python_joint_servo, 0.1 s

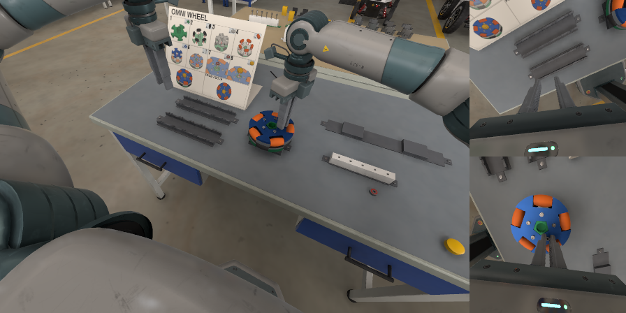R joints 92 2 -87 81 -89 93 -168, 599 104 92, 0 0 -100, 92 -39 0, 9. L joints 113 73 -99 108 101 -100 18, 510 475 184, 0 0 -100, -30 -95 0, 35. Torso joints 605. Base. Camera 122 36 522, 54 27 -80, 45 -89 0
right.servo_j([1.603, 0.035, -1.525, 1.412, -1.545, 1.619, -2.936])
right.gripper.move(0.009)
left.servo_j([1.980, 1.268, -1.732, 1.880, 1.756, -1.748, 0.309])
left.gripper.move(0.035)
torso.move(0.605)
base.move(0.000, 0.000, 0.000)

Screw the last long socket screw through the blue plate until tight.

right.servo_j([1.604, 0.037, -1.526, 1.419, -1.550, 1.614, -2.809])
right.gripper.move(0.000)
